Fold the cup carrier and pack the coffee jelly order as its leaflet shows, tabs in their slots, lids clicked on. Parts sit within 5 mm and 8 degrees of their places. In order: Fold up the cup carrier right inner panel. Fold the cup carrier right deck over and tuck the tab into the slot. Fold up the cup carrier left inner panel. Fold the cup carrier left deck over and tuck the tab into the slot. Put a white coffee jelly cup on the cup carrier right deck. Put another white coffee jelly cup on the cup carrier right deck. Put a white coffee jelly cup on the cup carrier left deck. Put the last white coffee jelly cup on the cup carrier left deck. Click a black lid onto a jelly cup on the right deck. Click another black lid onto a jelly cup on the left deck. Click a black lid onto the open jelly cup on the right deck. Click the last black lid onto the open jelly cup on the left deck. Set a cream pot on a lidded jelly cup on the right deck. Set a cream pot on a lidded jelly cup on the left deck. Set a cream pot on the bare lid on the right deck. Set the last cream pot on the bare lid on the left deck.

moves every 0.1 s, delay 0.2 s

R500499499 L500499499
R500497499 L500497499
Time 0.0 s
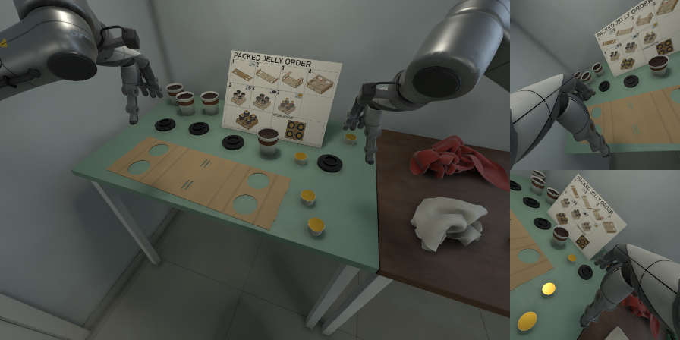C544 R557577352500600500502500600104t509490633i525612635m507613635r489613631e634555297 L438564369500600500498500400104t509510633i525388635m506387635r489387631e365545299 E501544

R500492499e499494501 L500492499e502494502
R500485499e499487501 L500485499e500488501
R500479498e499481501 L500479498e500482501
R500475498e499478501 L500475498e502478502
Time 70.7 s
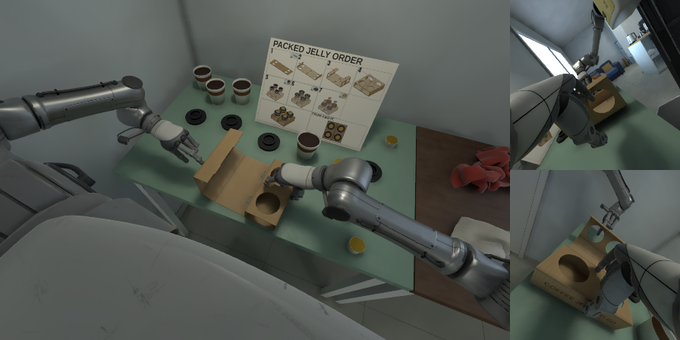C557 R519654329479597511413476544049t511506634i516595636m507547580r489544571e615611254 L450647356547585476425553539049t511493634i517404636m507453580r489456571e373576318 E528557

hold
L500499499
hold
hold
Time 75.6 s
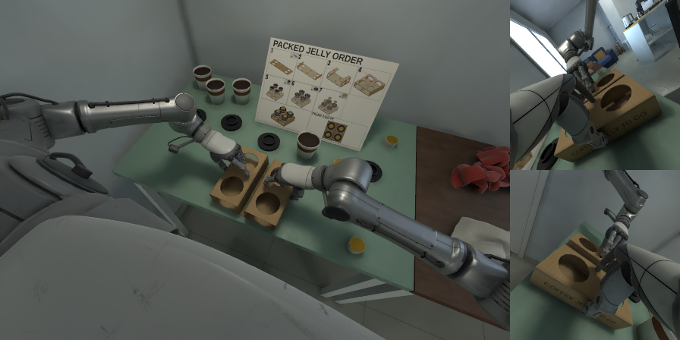C557 R518654329479597511413477544049t511506634i516596635m507547580r489544571e615612254 L484654347535592482418539542049t511495634i517408635m507453578r489456570e382581326 E528557

Lt500493500i500503500
Lt500495500i500502500m500500497r500499497
L502500498t500496500i500501500m500500499r500499499
L503500498i500499500
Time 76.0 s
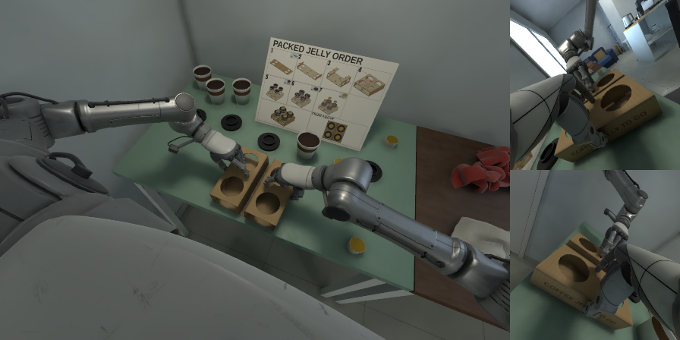C557 R518654329479597511413476544049t511506634i516595636m507547580r489544571e615611254 L484654347535592482418539542047t511495634i516409635m507453575r489456567e382581326 E528557

Lt500496500m500500501r500500501
Lt500496500m500500502r500501502
hold
Lm500500502
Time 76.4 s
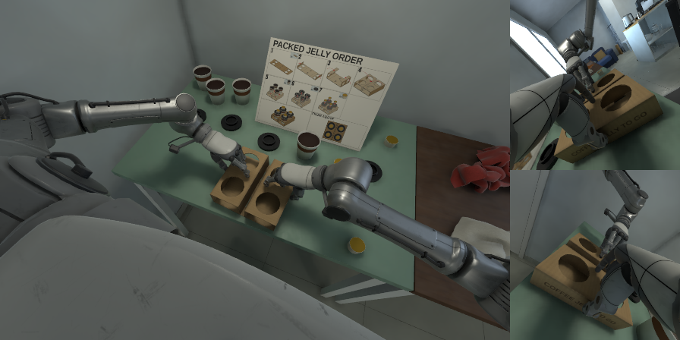C557 R518654329479597511413476544049t511506634i516595636m507547580r489544571e615611254 L485654347535592482418539542049t511496633i516408634m507453576r489456568e382581327 E528557

L501501499i500499500r500500501
Lt500497500r500500501
L501503498
L501504498m500500501r500500501
L501504499
hold
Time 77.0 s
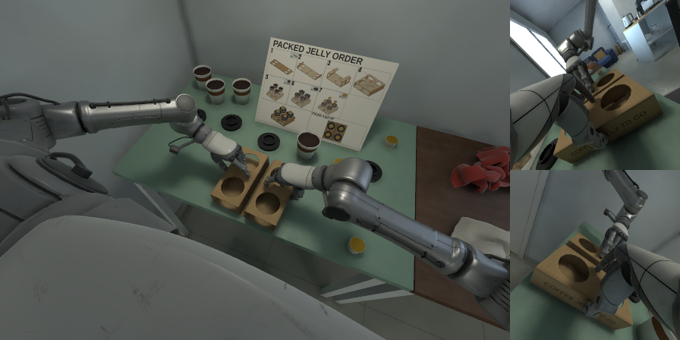C557 R518654329479597511413476544049t511506634i516595636m507547580r489544571e615611254 L485655346535592482418539542049t511496633i516408634m507453578r489456569e382582326 E528557

hold
Ri501501500 L501503499t500497501
L501505499
L501506499
Ri501500500 L501507498
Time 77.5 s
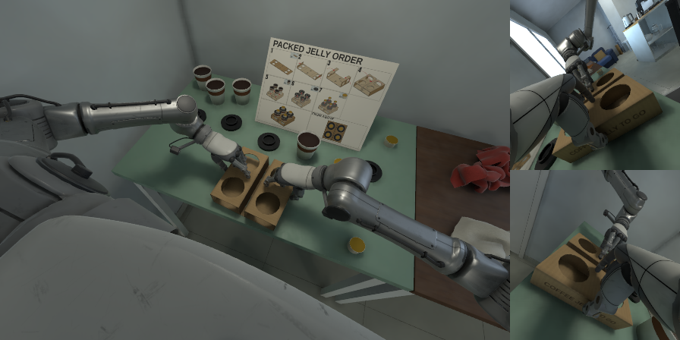C557 R519654329479597511413476544049t511506634i516595636m507547580r489544571e615611254 L485656347535592482418539542050t511496634i517407634m507453578r489456569e383583326 E528557

hold
Lt500496500i500504501m500500499
Lt500495500m500500498r500500499
Lr500500498
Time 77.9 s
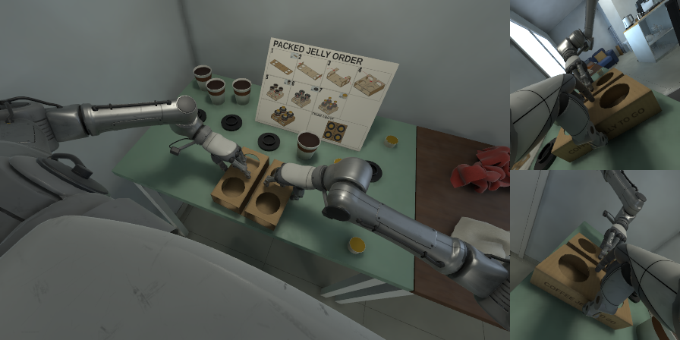C557 R519654330479597511413477544049t511506634i516595635m507547580r489544571e615611254 L485656347536592482419540542050t511495634i516405634m507453578r489456569e383583326 E528557

R500505499 Lt500496500
R500501499 L502500498t500497500i500503500
R501495499 L501494499
R501488498 L500488499m500500501r500500501
R502482497 L499482499t500498500
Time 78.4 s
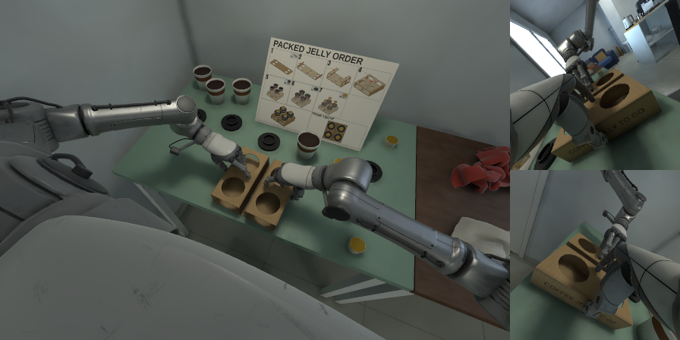C557 R519654329480597510413478544049t511506634i516596635m507547580r489544571e615611254 L485656346536592482418540542049t511495634i516406634m507453576r489456568e383583326 E528557

R504479496i499500500 L496479499t500498500
R506478495t500498500i499503500 L494477501t500501500i500496501m500500503r500500503
R511479493499500499500 L490477504502500504500t499504500i500494501e495476504
R514482492498500498500 L488478506504500508500t500502500i500497501e495468506
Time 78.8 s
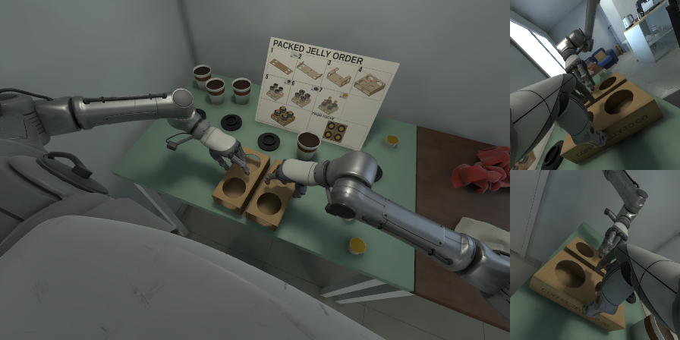C557 R520646328481598510413479544049t511506634i517596635m507547580r489544571e618607255 L484648346535592483418539542046t512492634i516408634m507453577r489456569e380576326 E528557

R515487492499500497500t499496500i500504500 L488482506505500510500t499504500i500497500
R513490492499500497500i500502500 L488487505505500510500t500502500
R513492492498500497500t499494500i500505500 L489489504505500510500t499505500i500494500
R512493493498500497500i500504500 L490490504505500510500t499506500i500493500
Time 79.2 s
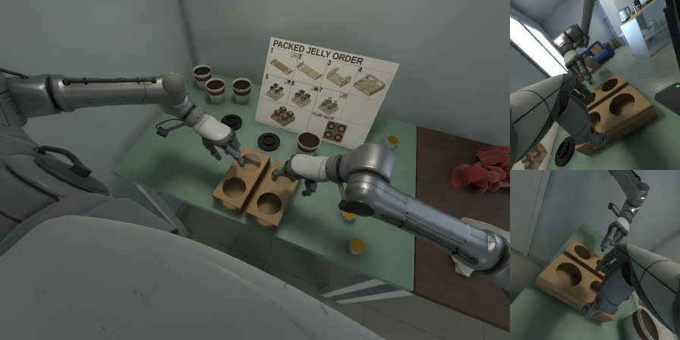C557 R526640325485598509412482545055t511503634i516600635m507547580r489544571e623602254 L478640350524596488414527544052t511496634i516403635m507453580r489456571e378563327 E528557

R507496495 L494493502504500507500
L498497500i500498500
hold
hold
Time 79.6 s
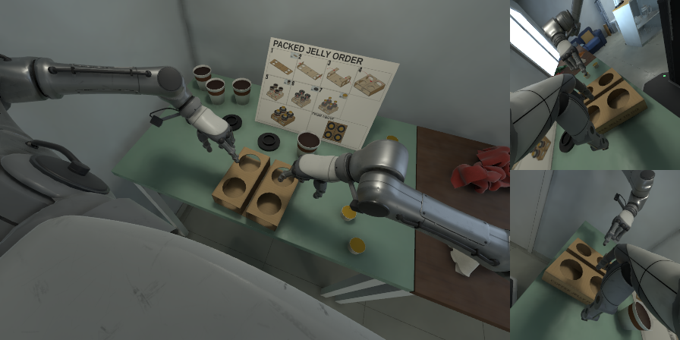C557 R530637323488599507412486545062t510498634i516604635m507547580r489544571e625599254 L474637352513599494412514545061t510502634i516396635m507453580r489456571e377558328 E528557

hold
hold
L501499497
hold
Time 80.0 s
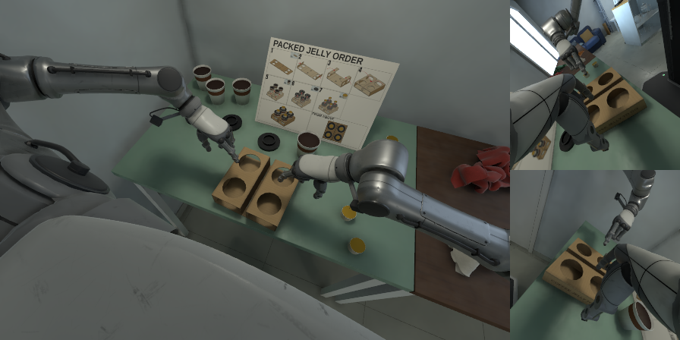C557 R529637323488599507412486545062t510498634i516605635m507547580r489544571e626599254 L474637352512599494412514545062t510502634i516395635m507453580r489456571e378558328 E528557

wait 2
Lm500500501
Lt500502500i503497500m499499512
Lt499505500i506495500m498488535
Lt499507499i507493499m499457550
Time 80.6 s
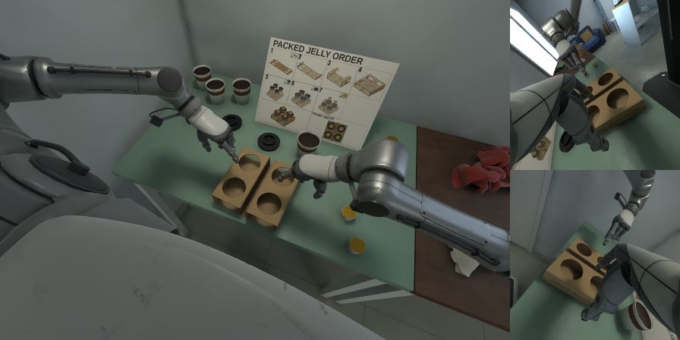C557 R530637323488599507412486545062t510498634i516605635m507547580r489544571e626599254 L474637351512599494412514545063t510503634i517395635m506453583r489456571e377558328 E528557

Li507495500m501442541
Lm502448520
Lm502471504
Lt500501500m501488500
